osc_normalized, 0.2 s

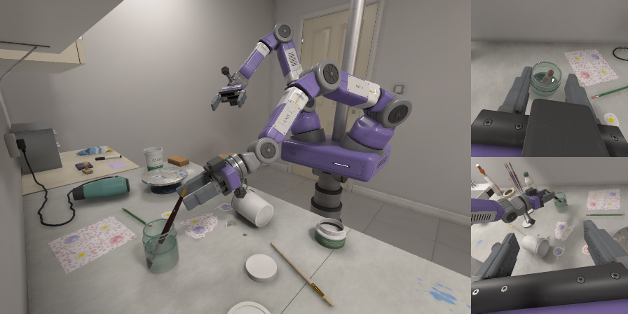R 420 -257 339, 78 49 -39, 48 -87 -13, 94. L 747 -36 158, 90 -26 -35, -28 -96 0, 51. Camera 975 361 394, -66 -68 -30, -72 70 0

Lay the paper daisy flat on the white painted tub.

[0.000, 0.000, 0.000, 0.000, 0.000, 0.000, -1.00, -0.204, 0.103, 0.102, 0.001, 0.014, 0.028, -0.25]
